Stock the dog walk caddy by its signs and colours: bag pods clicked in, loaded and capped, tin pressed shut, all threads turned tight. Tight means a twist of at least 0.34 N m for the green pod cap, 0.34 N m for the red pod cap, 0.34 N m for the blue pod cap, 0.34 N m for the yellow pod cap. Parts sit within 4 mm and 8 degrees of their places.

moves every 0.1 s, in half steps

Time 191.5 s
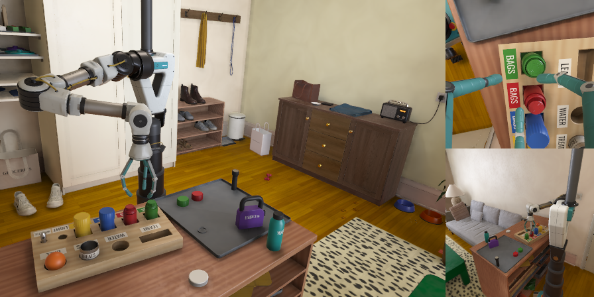C521 R432659520500600500498500400065t500461699i534519700m466519699e343574525

R597516603500426498500e591596490
R598516601500428500500
R595516602500428500500
R595516602500426500500
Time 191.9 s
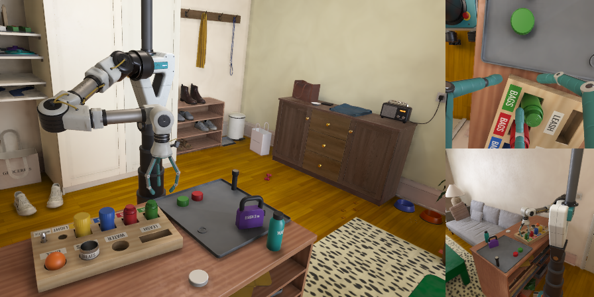C521 R449662538500600500543500410065t500461699i534519700m466519699e360591524

R595516602500426500500
R595518602500426500500
R598520601500428498500
R596526601500428498500
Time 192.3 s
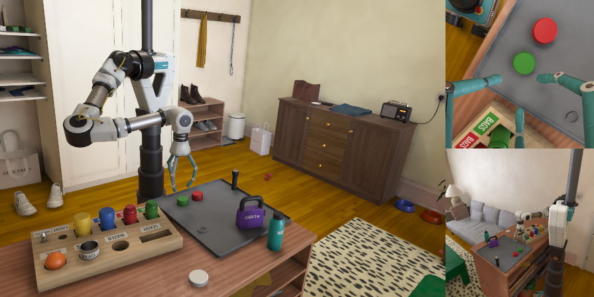C521 R465666554500600500576501434065t500461699i534519700m466519699e379603526

R594532600500428498500
R584540590498436500500
R570550576498446500500
R549550555500462500500
